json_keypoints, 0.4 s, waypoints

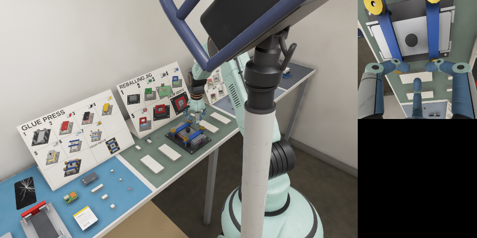R 424 -264 78, 0 0 -100, 70 -72 0, 34, tips 0 -25 132, 22 13 133, -22 13 133. Base. Camera -145 566 839, 51 -62 -59, -78 -63 -1
{"arm": {"points": [424.6, -264.0, 197.7, 405.1, -244.5, 77.8, 443.0, -283.5, 77.6], "thumb": [0.0, -24.8, 132.2], "index": [22.0, 12.5, 132.6], "middle": [-21.9, 12.8, 132.6]}, "base": [0.0, 0.0, 0.000]}

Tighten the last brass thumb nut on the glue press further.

{"arm": {"points": [453.4, -266.8, 196.7, 425.9, -271.0, 76.9, 479.7, -263.3, 76.6], "thumb": [0.0, -25.1, 132.1], "index": [22.5, 12.6, 132.5], "middle": [-21.7, 13.2, 132.7]}}
